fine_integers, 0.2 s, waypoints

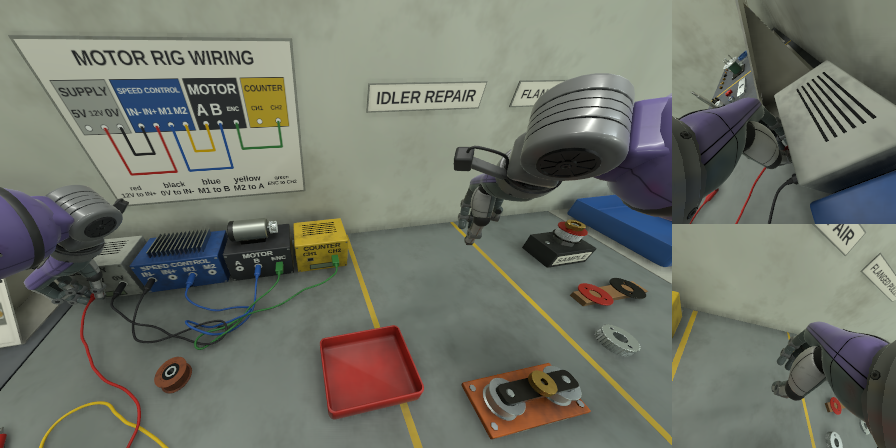R 456 -309 193, 0 0 -100, 87 -50 0, 26, tips 15 26 124, 23 67 125, 6 67 125, -10 40 66. L 560 427 48, 1 0 -100, 7 -100 0, 7, tips 14 -35 125, 24 -57 126, 6 -55 126, -10 -43 56. Base. Camera 183 -16 443, 79 -15 -59, -18 -98 0
45594,-30870,19265,27192,15722,-67,2640,1505,2566,12428,2327,6691,12480,606,6721,12519,-997,4034,6622,55968,42708,4822,31376,1098,132,673,1423,-3470,12520,2376,-5744,12618,645,-5543,12616,-1012,-4270,5605,0,0,0

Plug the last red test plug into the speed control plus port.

45652,-30796,19214,27225,15613,-27,2624,1507,2607,12419,2329,6684,12482,697,6770,12521,-996,4014,6589,55820,42751,4745,31394,1089,-21,2559,1508,-2571,12449,2376,-6544,12518,667,-6755,12462,-1012,-4070,6505,19,-1,-8
